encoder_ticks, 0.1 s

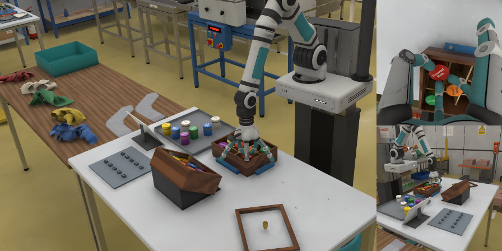R joints 0 28 125 10 22 131, 500 17 65, 9 7 -99, -77 -63 -11, 37, tips 0 -27 132, 102 -33 138, 16 21 133, -16 20 133, -100 -32 140. Torso joints 758. Base. Camera 1601 1039 1044, -55 -69 -48, -74 66 -10
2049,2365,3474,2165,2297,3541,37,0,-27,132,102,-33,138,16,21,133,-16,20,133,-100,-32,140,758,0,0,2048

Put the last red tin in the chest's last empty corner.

2049,2373,3474,2169,2288,3537,21,0,-24,131,100,-33,140,14,19,131,-15,19,132,-99,-32,140,758,0,0,2048
